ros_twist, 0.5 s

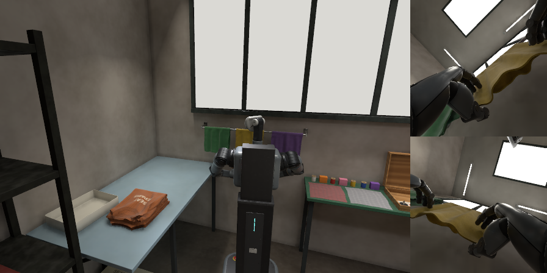R 637 -39 986, 82 34 46, -52 8 85, 48, tips 17 15 124, 26 79 125, 6 80 125, -15 79 121. L 666 148 991, 84 -8 53, 53 -7 -84, 49, tips 17 -15 123, 26 -79 125, 6 -81 124, -15 -79 121. Base. Camera -1394 54 1680, 95 19 -26, 20 -98 -1

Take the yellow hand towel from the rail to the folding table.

right_twist: {linear: {x: 0.000, y: 0.000, z: 0.000}, angular: {x: 0.00, y: 0.00, z: 0.00}}
right_gripper: {position: 0.022}
right_thumb: {thumb_x: 0.002, thumb_y: 0.031, thumb_z: -0.006}
right_index: {index_x: -0.002, index_y: -0.023, index_z: -0.002}
right_middle: {middle_x: 0.000, middle_y: -0.015, middle_z: -0.002}
right_ring: {ring_x: 0.002, ring_y: -0.015, ring_z: 0.000}
left_twist: {linear: {x: 0.000, y: 0.000, z: 0.000}, angular: {x: 0.00, y: 0.00, z: 0.00}}
left_gripper: {position: 0.024}
left_thumb: {thumb_x: 0.002, thumb_y: -0.034, thumb_z: -0.003}
left_index: {index_x: -0.003, index_y: 0.019, index_z: -0.002}
left_middle: {middle_x: 0.000, middle_y: 0.014, middle_z: 0.000}
left_ring: {ring_x: 0.001, ring_y: 0.010, ring_z: 0.000}
cmd_vel: {linear: {x: 0.000, y: 0.000}, angular: {z: 0.000}}
